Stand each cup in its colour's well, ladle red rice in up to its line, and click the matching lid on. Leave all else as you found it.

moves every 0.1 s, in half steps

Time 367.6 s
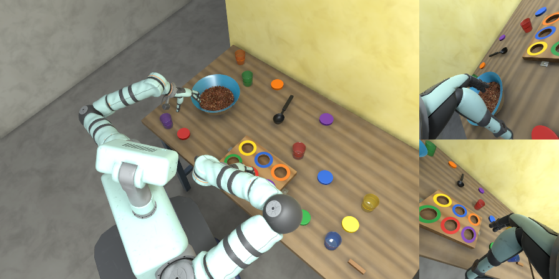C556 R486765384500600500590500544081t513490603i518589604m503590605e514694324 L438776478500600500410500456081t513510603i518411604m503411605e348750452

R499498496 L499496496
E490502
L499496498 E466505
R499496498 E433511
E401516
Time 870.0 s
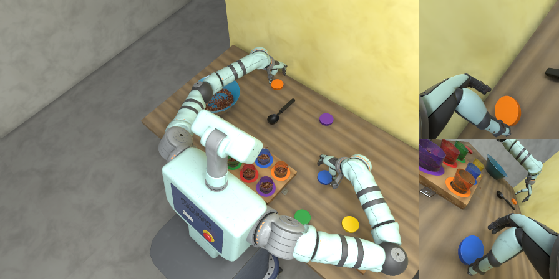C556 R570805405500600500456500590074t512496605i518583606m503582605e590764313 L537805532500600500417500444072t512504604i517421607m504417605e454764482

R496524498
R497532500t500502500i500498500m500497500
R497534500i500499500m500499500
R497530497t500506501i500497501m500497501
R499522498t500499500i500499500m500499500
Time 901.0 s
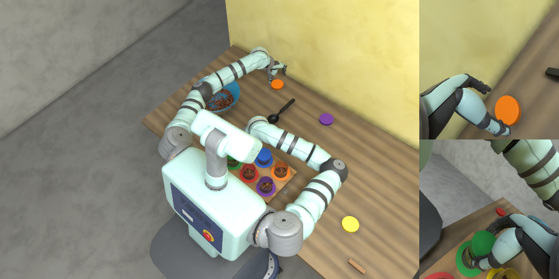C556 R480795427487597479417500555053t513506604i518571605m504572605e566764384 L537805532500600500417500444072t512504604i517421607m504417605e454764482

hold
hold
hold
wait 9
Rt499509500i501494500
hold
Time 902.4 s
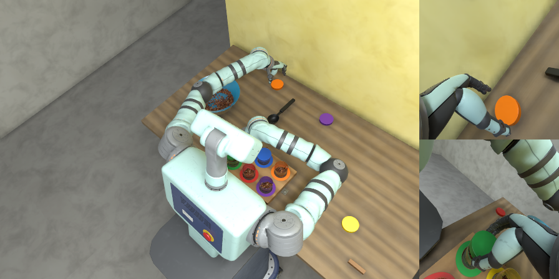C556 R480795427487597479417500555053t512506604i517571605m504572605e566764384 L537805532500600500417500444072t512504604i517421607m504417605e454764482

hold
hold
hold
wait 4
R497500500491500492500t501509500
R496506501480500485500
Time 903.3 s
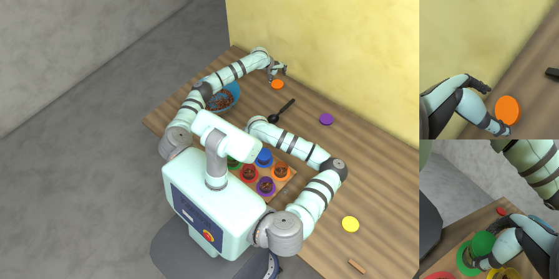C556 R480795427489597477417504555053t512506605i518571605m504573605e565762385 L537805532500600500417500444072t512504604i517421607m504417605e453764482

R496510501480500485500
R497510500487500490500
R499506496495500494500
R502502493
R503500495500500500500
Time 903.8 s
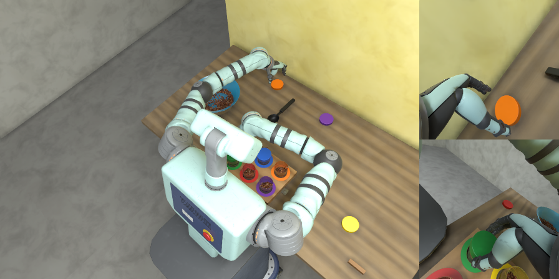C556 R480798427497594466418517554053t512506605i518571605m504573605e561758389 L537805532500600500417500444072t512504604i517421607m504417605e454764482

R503500495501500502500
R502502493508500506500
R502504493513500510500t502509500
R502506493519500513500
R501506494519500513500t501507500i499495500m500498500
